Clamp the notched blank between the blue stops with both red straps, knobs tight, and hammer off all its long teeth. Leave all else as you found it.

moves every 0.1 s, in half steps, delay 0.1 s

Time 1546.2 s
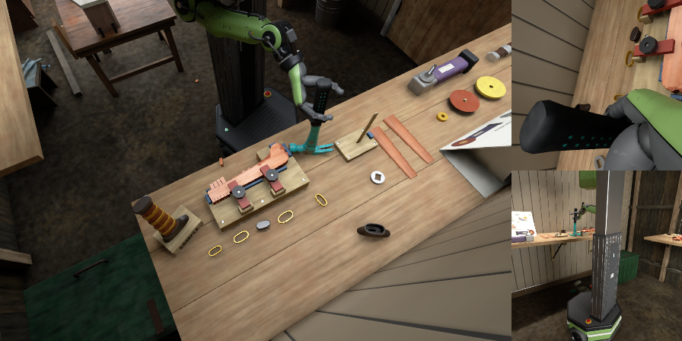C565 R549648367593517469465563431051t515514624i524580626m508580625r490540566e456631444

hold
Ri500498500
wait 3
Ri500499499r498506508
hold
hold
R501506496504502501500m494474494
R500504492506506499500
R500502488507508497500r498507507
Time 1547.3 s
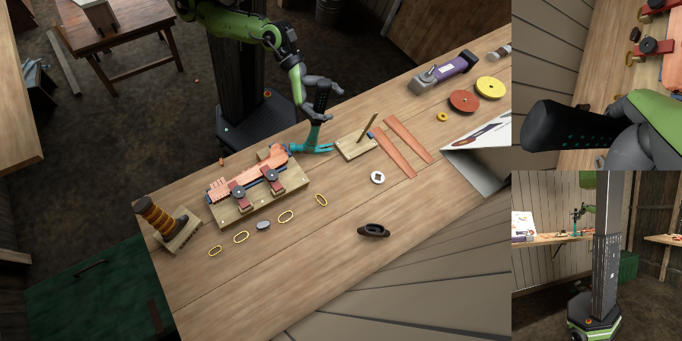C565 R549648366593518468464563432050t515514624i524579625m507580625r490540566e457631443

R500502488507508497500i500500501
R500502488506508499500r497507507
R500502490506508499500t500497500i500503501m494477495
R499500494t500488500i500513500m491486498r497507508
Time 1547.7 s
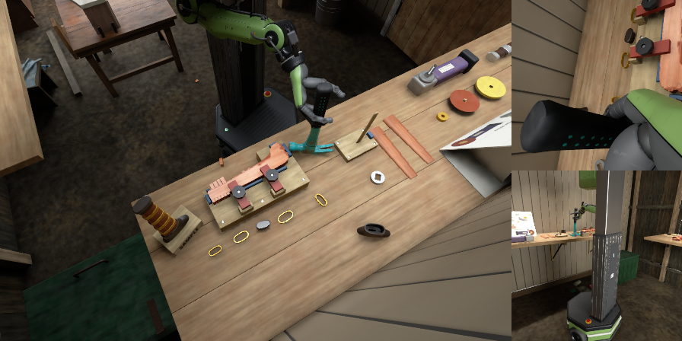C565 R549648363591519464461567436051t515514624i524580626m507580625r490540566e458631441

Rt500480500i500524498m488496500
Rt500478498i499526496m485506502
Rt500485498i499519496m485506502
Ri499509497m485503501r498504505
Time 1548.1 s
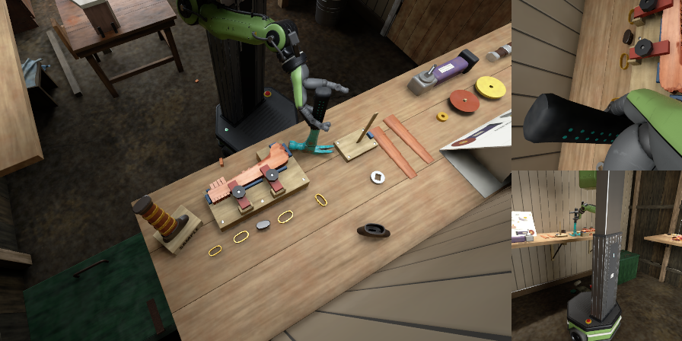C565 R549647362591519463461567437095t515492624i524607623m504596627r489542569e458631441

R502506502m487498500
Ri499496501m489496500r499503504
Ri498495502m492496500r499503504
Ri498494502r499503503
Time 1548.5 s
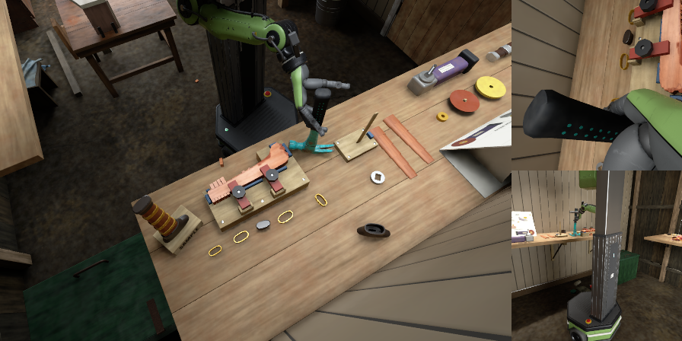C565 R549647362591519463461567437096t515488623i525614621m499605626r489542569e458631441

Ri497493502m495495500
Ri497493502m496496500r499504504
Ri497493502m497496500
Ri497493502m498497500r499503504
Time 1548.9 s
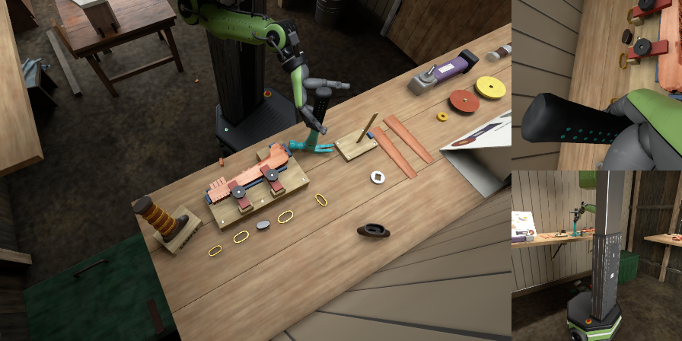C565 R549648362591519463461567437096t515488623i525610623m498604626r489541568e458631441

Ri497493502m499498500
Ri496493502m500498500r499503503
Rm500499500
Ri496494502m501500500r500503503
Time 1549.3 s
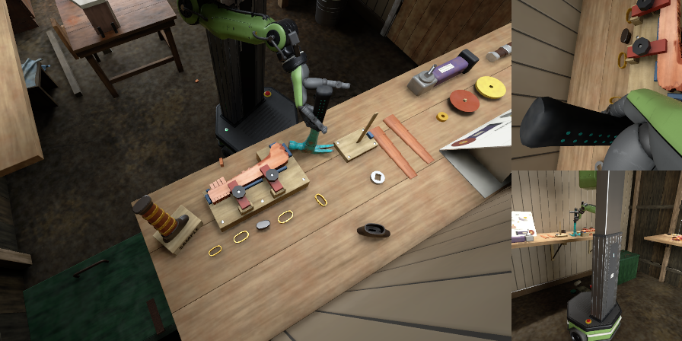C565 R549648363591519463461568438096t515488623i525606624m500604626r489541567e459632441

Rm501501499r500502503
Ri496495501m502501499
Rm502501500
Ri496497501m504501500r500502502
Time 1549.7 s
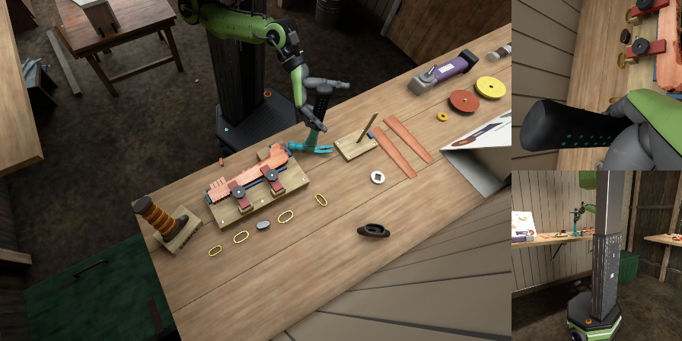C565 R549648363591519463460568438096t515488623i524604625m502605625r489541567e459632441

Rm504501500r500502502
Rm503501500
Ri497499500r500501502
Ri498499500r500501501
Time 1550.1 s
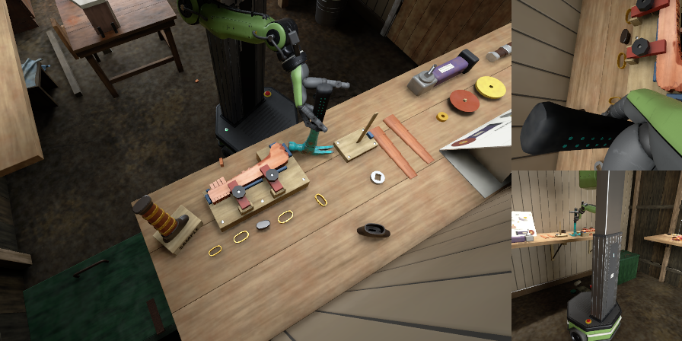C565 R549648363591519463460568438096t515488623i522604625m506606625r490541567e459632441

hold
Ri498500500r499501501
hold
Ri499502499
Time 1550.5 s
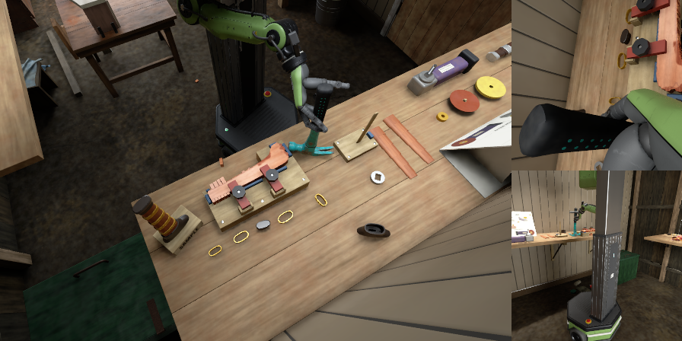C565 R549648363591519463460568438096t515488623i522604625m506606625r490541567e459632441

hold
Ri500501500r500500501
R500500498500500500500
Rr499500500
Rr500500499
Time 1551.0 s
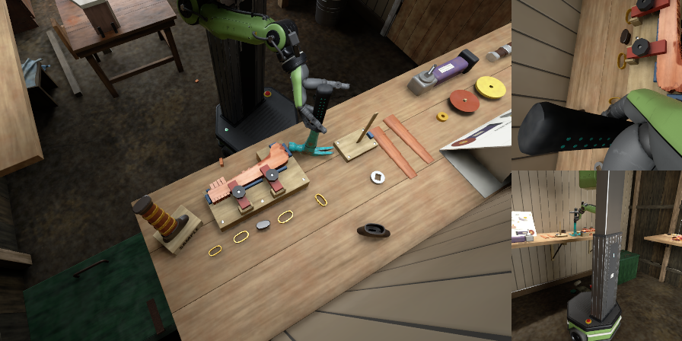C565 R549648363591519463460568438096t515488623i523606624m506606625r490541568e459632441

hold
Ri501500500
hold
Rr500499500
hold
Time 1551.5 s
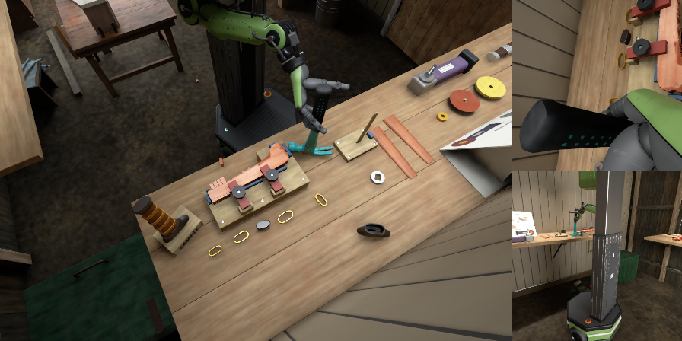C565 R549648362591519463460568438096t515488623i524606624m506606625r490540567e458631441

hold
Rr500500499
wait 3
Ri500499500
hold
hold
Ri500501500
hold
hold
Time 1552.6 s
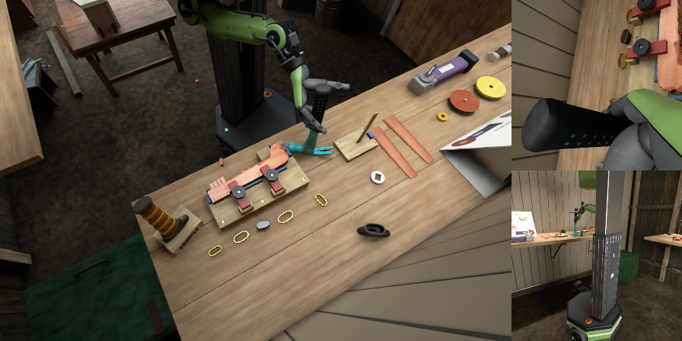C565 R549648362591519463460568438096t515488623i524607624m506606625r490540566e459631441

Rr500500501
Ri500498501
hold
Rr500501501
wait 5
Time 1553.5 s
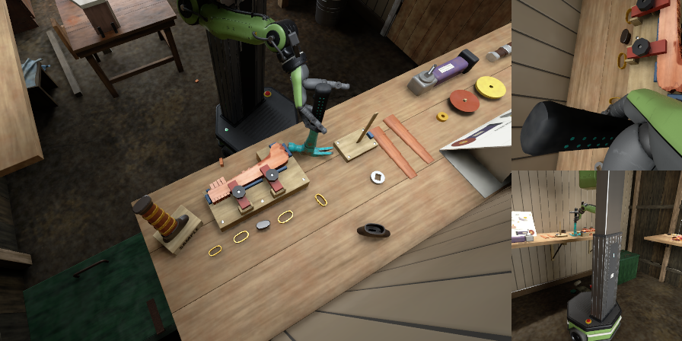C565 R549648363591519463460568438096t515488623i524606624m506606625r490540566e459632441

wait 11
Rr500501500
Ri499499500
hold
hold
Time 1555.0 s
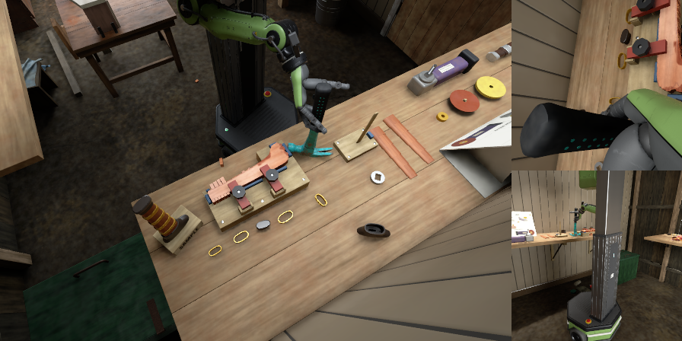C565 R549648363591519463460568438096t515488623i524605625m506606625r490541566e459632441

hold
Ri500502499r499501502
Ri500503499
hold
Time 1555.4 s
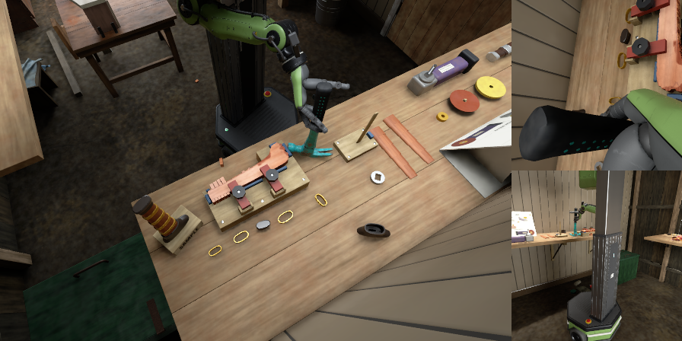C565 R549648363591519463460568438096t515488623i524604625m506606625r490541566e459632441

Ri499503499r500500501
Rr500500501
R494500501
R489500502
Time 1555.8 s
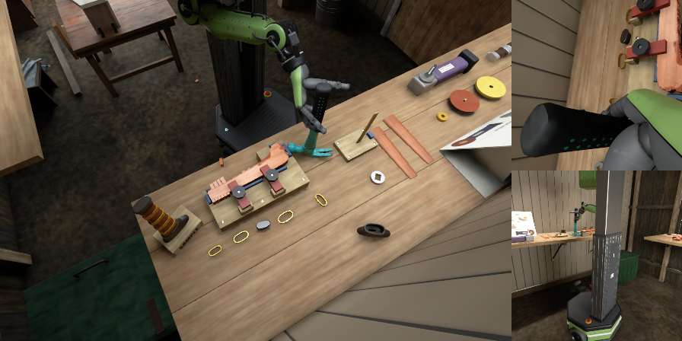C565 R548648363591519463460568438096t515488623i524608624m506606625r490541567e458631441

R485500503i500499500
R485500501
R492500500i500499500r500499499
hold
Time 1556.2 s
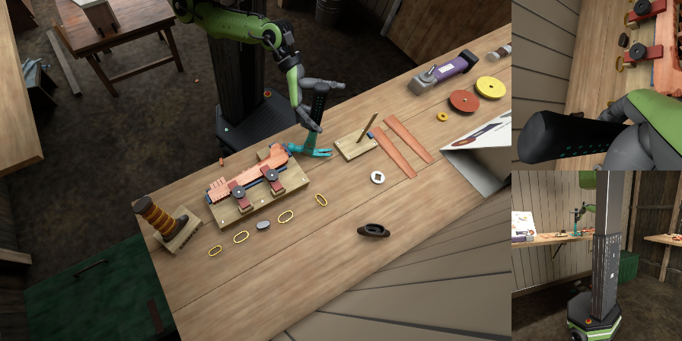C565 R546648363591519463460568438096t515488623i523606624m506606625r490541567e455630441

hold
hold
hold
hold
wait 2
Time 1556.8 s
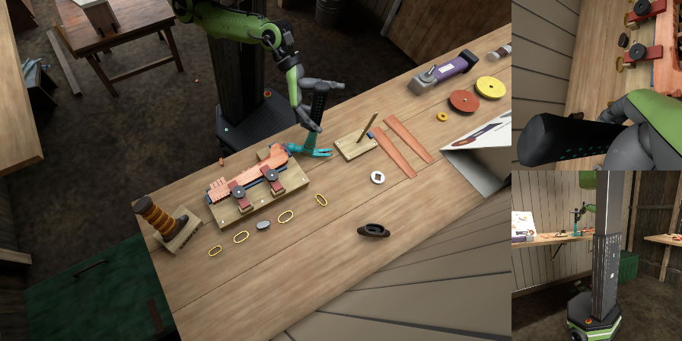C565 R546648363591519463460568438096t515488623i523606624m506606625r490540566e455630441

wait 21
R481500504
R460500508
R445500511502500500500
R441500510
R445500509502498500500
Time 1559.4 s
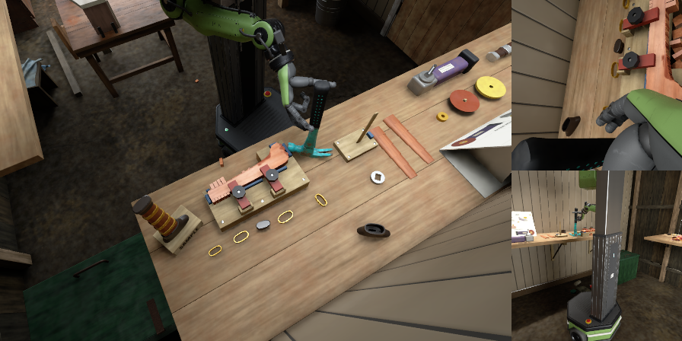C565 R539648364591519463460568438096t515488623i523606624m506606625r490540566e446626440

R456500507502498500500
R474500505502498500500
hold
hold
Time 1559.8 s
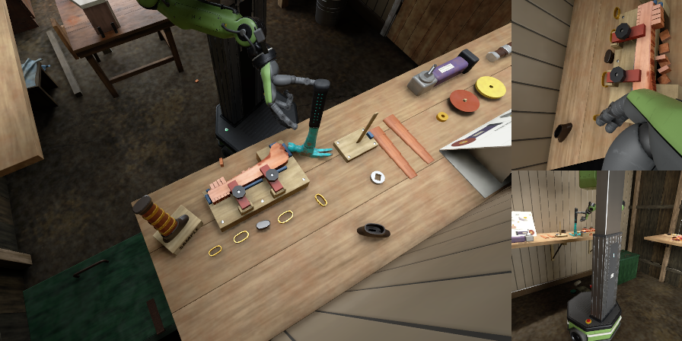C565 R530648366591520464461569439096t515488623i523606624m506606625r490540566e434616436

hold
hold
hold
hold
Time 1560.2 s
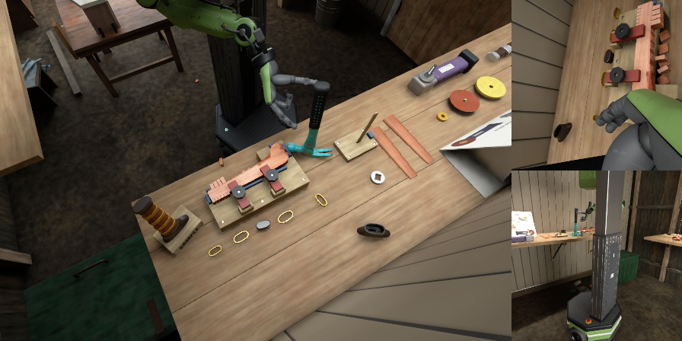C565 R530648366591520464461569439096t515488623i523606624m506606625r490540566e434617436

hold
B499500500
B491500500
B477500500
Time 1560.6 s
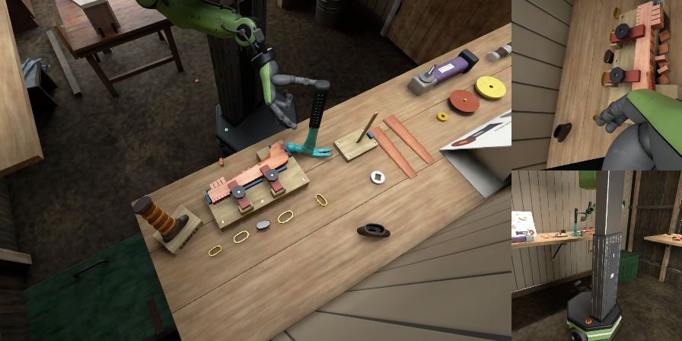C565 R530648366591520464461569439096t515488623i523606624m506606625r490540566e434617436

B462500499
B451500499
R492494509 B443500498
B439500499
